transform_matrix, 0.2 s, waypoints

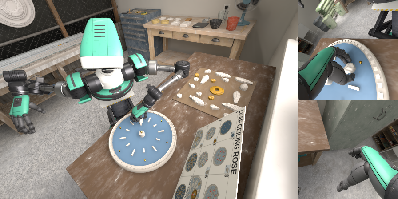R 285 -414 1021, -2 2 -100, 93 -36 -2, 96, tips 15 -12 123, 21 106 124, 4 107 126, -12 107 121, -28 104 102. L 395 59 839, 0 0 -100, 31 95 0, 37, tips 15 -21 124, 24 -73 125, 6 -72 125, -10 -42 58, -22 -41 53. Base. Camera 919 -79 1486, -68 28 -68, 46 88 -10
right matrix: 0.357 0.934 -0.016 0.285 0.934 -0.357 0.016 -0.414 0.010 -0.021 -1.000 1.021; gripper: 0.096; thumb: 0.015 -0.012 0.123; index: 0.021 0.106 0.124; middle: 0.004 0.107 0.126; ring: -0.012 0.107 0.121; little: -0.028 0.104 0.102
left matrix: -0.950 0.311 0.004 0.395 0.312 0.950 0.004 0.059 -0.003 0.005 -1.000 0.839; gripper: 0.037; thumb: 0.015 -0.021 0.124; index: 0.024 -0.073 0.125; middle: 0.006 -0.072 0.125; ring: -0.010 -0.042 0.058; little: -0.022 -0.041 0.053
base: 0.000 0.000 0.000

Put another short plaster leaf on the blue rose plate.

right matrix: 0.357 0.934 -0.016 0.285 0.934 -0.357 0.016 -0.414 0.010 -0.021 -1.000 1.020; little: -0.028 0.104 0.103
left matrix: -0.950 0.311 0.004 0.395 0.311 0.950 0.003 0.059 -0.003 0.005 -1.000 0.843; middle: 0.006 -0.073 0.125; ring: -0.010 -0.041 0.062; little: -0.021 -0.040 0.058
